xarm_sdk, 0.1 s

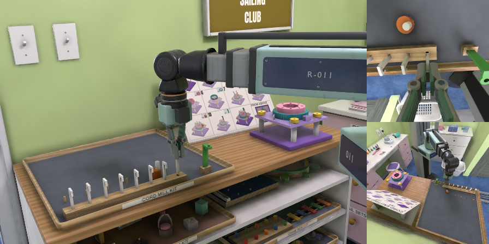R 519 -237 89, 0 0 -100, -85 -53 0, 4. Base. Camera 471 619 421, 3 -96 -28, -100 -2 -5
arm.set_servo_cartesian([519.3, -236.7, 89.5, -179.9, 0.0, -58.1])
arm.set_gripper_position(35)
base.move(0.0, 0.0, 0.0)

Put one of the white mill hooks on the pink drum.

arm.set_servo_cartesian([503.6, -263.8, 130.5, -179.9, 0.0, -53.1])
arm.set_gripper_position(3)
